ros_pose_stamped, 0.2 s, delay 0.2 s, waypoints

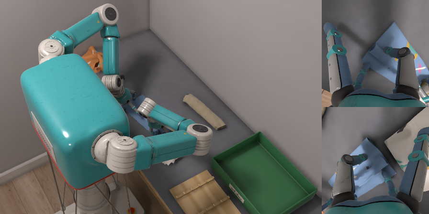R 381 -12 26, 38 7 -92, -92 -10 -38, 50, tips 0 -32 123, 96 0 109, 0 32 123, -96 0 108. L 329 193 23, 39 4 -92, 92 11 39, 48, tips 0 32 123, 92 0 112, 0 -30 122, -96 0 109. Base. Camera -270 -937 1484, 37 53 -76, 83 -55 2
right_pose: {position: {x: 0.3805, y: -0.0120, z: 0.0261}, orientation: {x: -0.732, y: 0.652, z: -0.121, w: 0.154}}
right_gripper: {position: 0.0498}
right_thumb: {thumb_x: 0.0000, thumb_y: -0.0316, thumb_z: 0.1233}
right_index: {index_x: 0.0962, index_y: 0.0000, index_z: 0.1085}
right_middle: {middle_x: 0.0000, middle_y: 0.0316, middle_z: 0.1232}
right_ring: {ring_x: -0.0960, ring_y: 0.0000, ring_z: 0.1085}
left_pose: {position: {x: 0.3291, y: 0.1931, z: 0.0227}, orientation: {x: 0.651, y: 0.733, z: 0.144, w: 0.135}}
left_gripper: {position: 0.0482}
left_thumb: {thumb_x: 0.0000, thumb_y: 0.0320, thumb_z: 0.1229}
left_index: {index_x: 0.0923, index_y: 0.0000, index_z: 0.1120}
left_middle: {middle_x: 0.0000, middle_y: -0.0296, middle_z: 0.1223}
left_ring: {ring_x: -0.0956, ring_y: 0.0000, ring_z: 0.1091}
base: {forward: 0.0000, left: 0.0000, turn_left: 0.000}

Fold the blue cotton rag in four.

right_pose: {position: {x: 0.3805, y: -0.0120, z: 0.0281}, orientation: {x: -0.735, y: 0.655, z: -0.109, w: 0.139}}
right_gripper: {position: 0.0500}
right_thumb: {thumb_x: 0.0000, thumb_y: -0.0318, thumb_z: 0.1235}
right_index: {index_x: 0.0964, index_y: 0.0000, index_z: 0.1089}
right_middle: {middle_x: 0.0000, middle_y: 0.0312, middle_z: 0.1226}
right_ring: {ring_x: -0.0961, ring_y: 0.0000, ring_z: 0.1092}
left_pose: {position: {x: 0.3291, y: 0.1931, z: 0.0227}, orientation: {x: 0.654, y: 0.735, z: 0.132, w: 0.122}}
left_gripper: {position: 0.0579}
left_thumb: {thumb_x: 0.0000, thumb_y: 0.0325, thumb_z: 0.1235}
left_index: {index_x: 0.0957, index_y: 0.0000, index_z: 0.1087}
left_middle: {middle_x: 0.0000, middle_y: -0.0394, middle_z: 0.1244}
left_ring: {ring_x: -0.0957, ring_y: 0.0000, ring_z: 0.1092}
base: {forward: 0.0000, left: 0.0000, turn_left: -0.001}
